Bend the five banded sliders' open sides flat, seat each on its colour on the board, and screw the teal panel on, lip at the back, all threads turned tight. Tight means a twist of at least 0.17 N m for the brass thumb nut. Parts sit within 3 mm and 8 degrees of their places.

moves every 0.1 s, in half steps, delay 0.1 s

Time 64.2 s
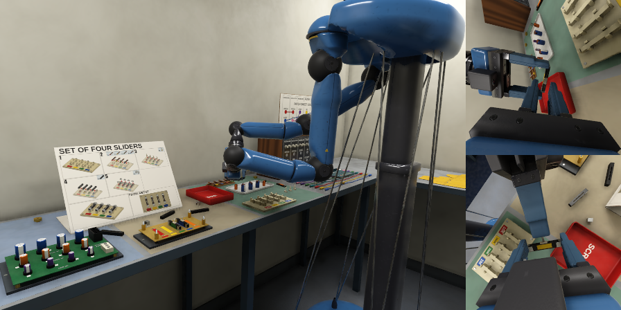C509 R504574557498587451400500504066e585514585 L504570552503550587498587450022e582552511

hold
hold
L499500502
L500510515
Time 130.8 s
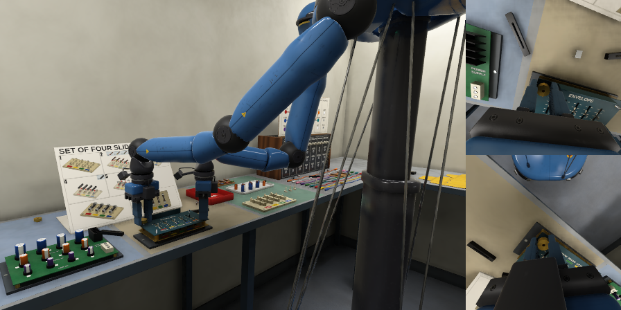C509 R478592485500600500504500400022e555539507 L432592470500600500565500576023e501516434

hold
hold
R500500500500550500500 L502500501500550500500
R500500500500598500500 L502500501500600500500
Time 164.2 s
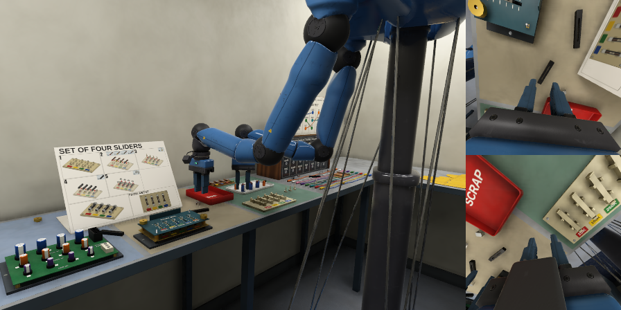C509 R520583553500600499599500517030e597540543 L472582528500600500425500566030e530531473

R578500568499454502500
R579500570500454500500
R578500572500456500500
R578500572500458500500
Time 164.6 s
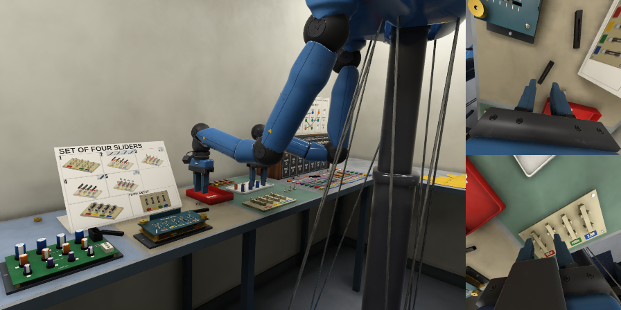C509 R537583568500600497587502549042e610541541 L472582527500600500425500566030e530531473

R579502570500458500500
R579502570499460502500
R579500570501464502500
R579500570501466502500
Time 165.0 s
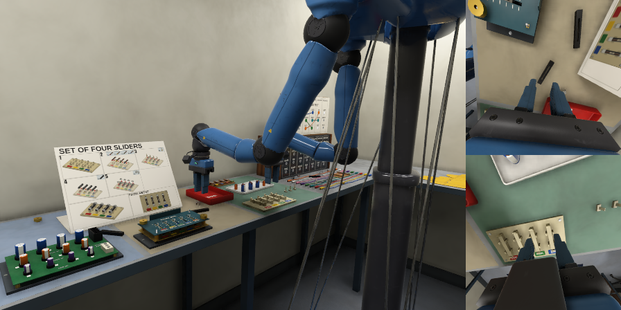C509 R554583584499600496568504573042e615540536 L472582528500600500425500566030e530531473

R577500571501466504500
R579500570501466504500
R582500569503466503500
R582500567503462503500
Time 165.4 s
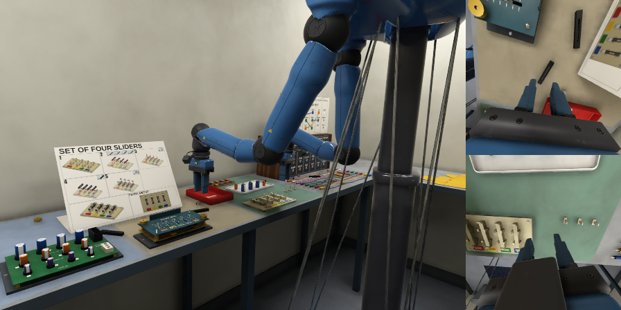C509 R570583597496600495550506586042e613540533 L472582527500600500425500566030e530531473

R585500565504456501500
R587498564505452497500
R590498561507446496500
R591496559507442496500
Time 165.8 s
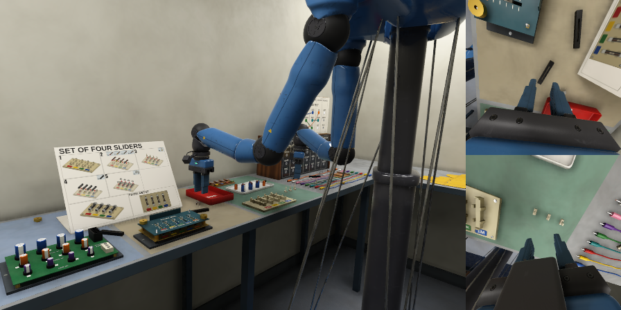C509 R591583613497600497512503599042e609541538 L472582527500600500425500566030e530531473

R593496558507442496500
R593496558507446496500
R593498558506452495500
R591498559506458495500
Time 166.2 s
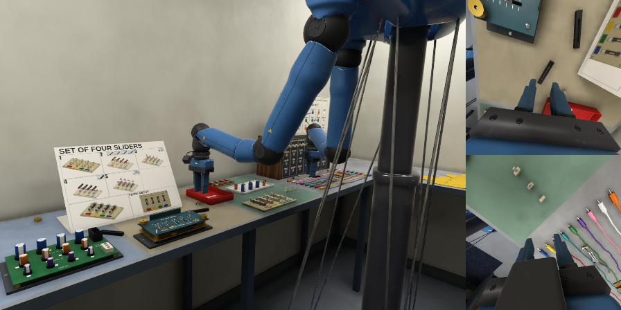C509 R609583623498600500476499597042e608541546 L472582527500600500425500566030e530531473

R591498559503464497500
R593498560501470496500
R591498559501474496500
R589498558501476498500
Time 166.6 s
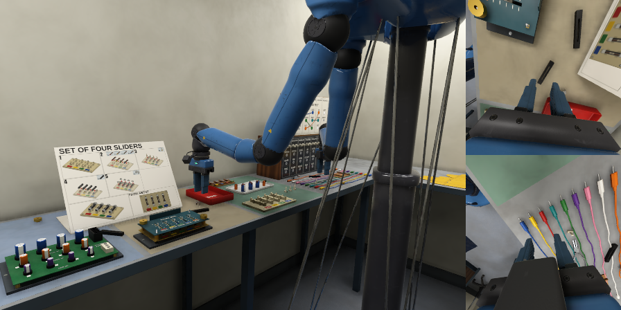C509 R631583637500600501449499586042e613539560 L472582527500600500425500566030e530531473

R591498559500480500500
R591498559500482500500
R587502558499482498500
R578514553499484498500
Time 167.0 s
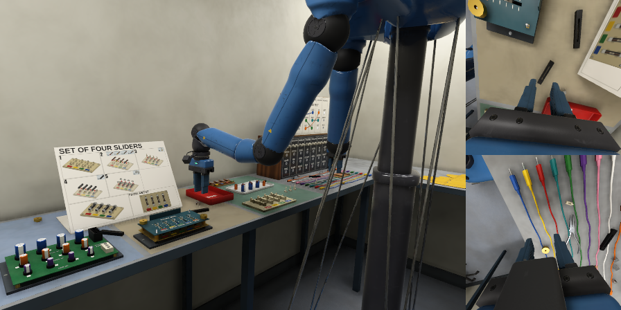C509 R651583650500600500437500577042e622533576 L472582527500600500425500566030e530531473

R564530543501486498500
R539548524501492498500
R514556510
R501536502
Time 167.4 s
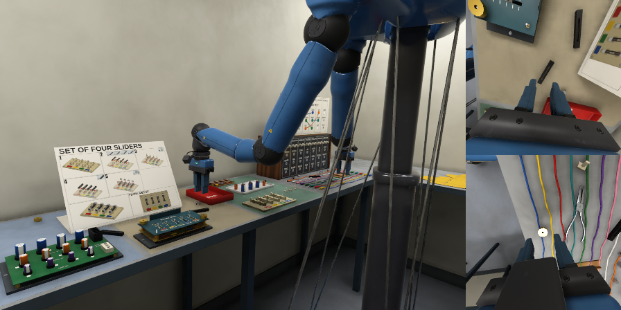C509 R661591656500600499432501573042e627528584 L472582528500600500425500566030e530531473

R498512499
hold
hold
R501514498
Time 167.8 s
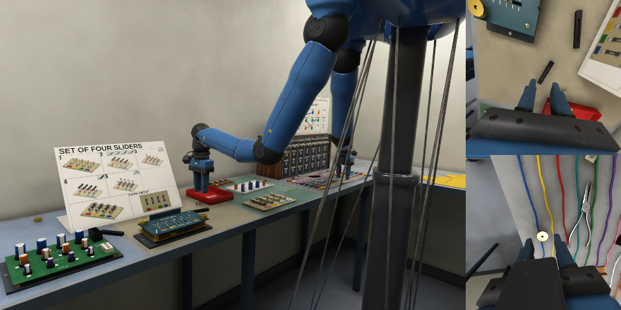C509 R660595656501600500432500573042e627528584 L472582527500600500425500566030e530531473

R501528498
R499534498
R499530498501500502500
R499518498
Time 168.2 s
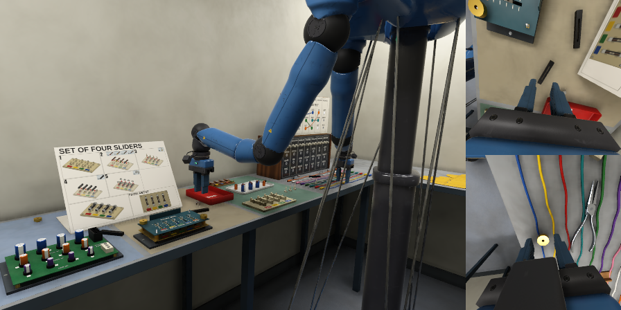C509 R660601656500600500432500573042e628528584 L472582528500600500425500566030e530531473

hold
R501500498
R501500498500500500460
R500500500500500500460
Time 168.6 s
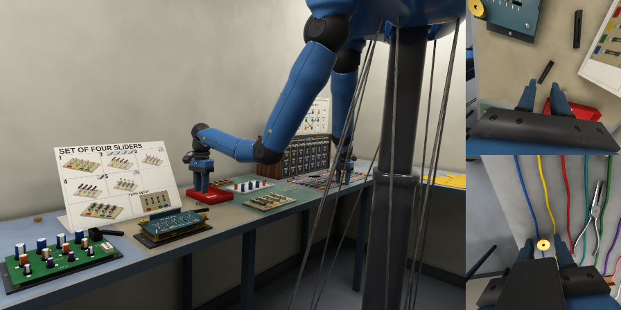C509 R660602656499600500432499573042e628528584 L472582527500600500425500566030e530531473

R500500500500500500460
hold
hold
R500498500500500500467
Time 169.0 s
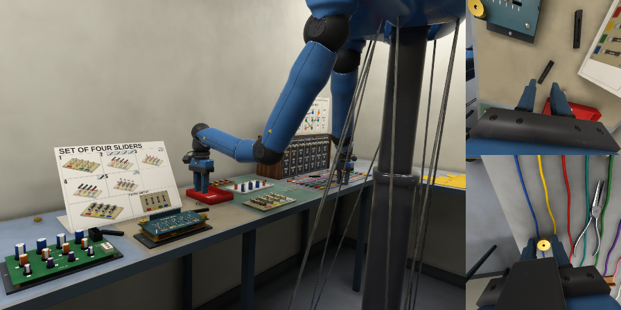C509 R660602656499600500432499573024e628528584 L472582528500600500425500566030e530531473

hold
hold
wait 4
R500456500 L474500461
R496414499 L449500422
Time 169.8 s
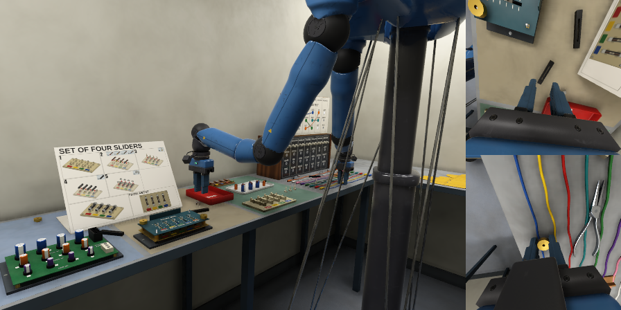C509 R660596656500600501432499573023e627528583 L468582522500600500425500566030e529531472

R474408490 L441500407
R450424480 L443500407
R427456473 L442500409
R411484471 L441500411
